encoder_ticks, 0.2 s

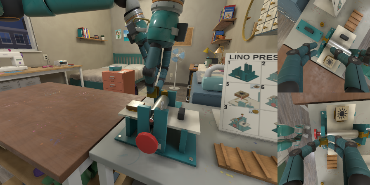R joints 105 -4 -59 56 -96 93 -122, 390 240 194, -4 13 -99, 93 37 1, 19, tips 0 -18 144, 12 17 147, -12 18 146. L joints 59 85 -37 104 -84 73 -96, 507 330 220, 33 -27 -90, -64 -77 0, 33, tips 0 25 145, 12 -25 147, -12 -25 147. Torso joints 473. Base. Head 46 19. Camera 173 67 268, 66 68 -32, 72 -70 0
3240,2000,1374,2685,951,3105,662,19,0,-18,144,12,17,147,-12,18,146,2722,3015,1629,3229,1094,2875,955,33,0,25,145,12,-25,147,-12,-25,147,473,0,0,2048,2569,2261

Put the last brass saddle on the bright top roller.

3232,1999,1374,2695,939,3105,673,4,0,16,124,12,-12,133,-12,-10,132,2722,3015,1629,3229,1094,2875,956,33,0,25,145,12,-24,147,-12,-24,147,473,0,0,2048,2568,2261
